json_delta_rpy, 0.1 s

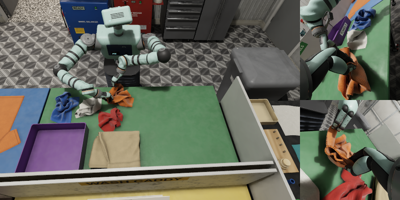R 516 -80 890, -1 2 -100, -20 98 2, 2, tips 14 36 102, 17 52 105, 4 50 105. L 381 -28 904, 1 -1 -100, -77 64 -1, 0, tips 15 -37 103, 18 -47 105, 4 -45 103. Base. Camera 1267 126 1953, -58 7 -81, 6 100 5

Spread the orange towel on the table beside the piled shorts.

{"right": {"position": {"x": 0.9, "y": -1.0, "z": 12.0}, "rotation": {"roll": 0.1, "pitch": -0.2, "yaw": -2.0}, "grip": 0.00}, "left": {"position": {"x": 4.4, "y": 6.0, "z": 11.3}, "rotation": {"roll": -0.6, "pitch": -0.5, "yaw": -0.6}}}
